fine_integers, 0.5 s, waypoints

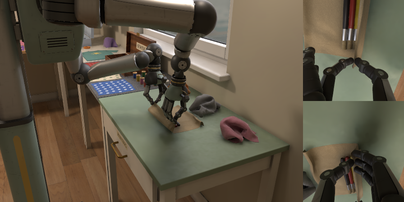R 471 -96 815, -9 1 -100, -100 2 9, 0, tips 0 -7 143, 23 7 145, 0 10 146, -23 7 145. L 472 101 814, -6 -14 -99, -100 -4 7, 0, tips 0 11 144, 23 -91 138, 0 -7 145, -23 -91 138. Base. Camera -33 -996 1327, 38 84 -39, 91 -41 -1
47065,-9556,81531,21552,-22018,-1154,0,0,-737,14305,2303,660,14517,0,970,14595,-2303,678,14528,47189,10087,81392,21721,-20675,735,6,0,1124,14445,2303,-9074,13839,0,-652,14533,-2303,-9082,13837,0,0,0

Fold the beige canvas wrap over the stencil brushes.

47910,-9626,81371,21348,-21817,-1534,37,0,-519,14219,2303,667,14478,0,791,14571,-2303,707,14495,47887,10068,81238,21335,-20740,393,0,0,935,14412,2303,-9017,13847,0,-374,14437,-2303,-9073,13845,2,-2,2
